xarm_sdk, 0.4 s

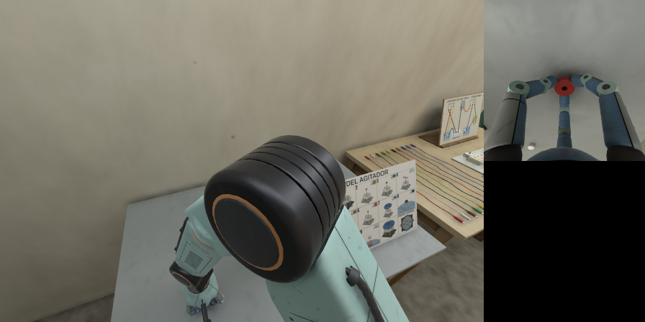R 271 288 26, 1 0 -100, 29 96 1, 27, tips 0 -22 146, 19 10 146, -18 11 147. Base. Camera 58 200 721, 79 -9 -61, -12 -99 0
arm.set_servo_cartesian([270.7, 288.5, 25.7, 179.6, 0.5, 163.3])
arm.set_gripper_position(159)
arm.move_thumb(0.0, -21.7, 146.1)
arm.move_index(18.8, 10.0, 146.1)
arm.move_middle(-18.0, 10.6, 146.5)
base.move(0.0, 0.0, 0.0)

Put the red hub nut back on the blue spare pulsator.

arm.set_servo_cartesian([271.2, 288.4, 31.6, 179.6, 0.4, 163.3])
arm.set_gripper_position(69)
arm.move_thumb(0.0, -7.4, 139.9)
arm.move_index(0.5, 0.3, 136.2)
arm.move_middle(1.7, -0.4, 135.6)
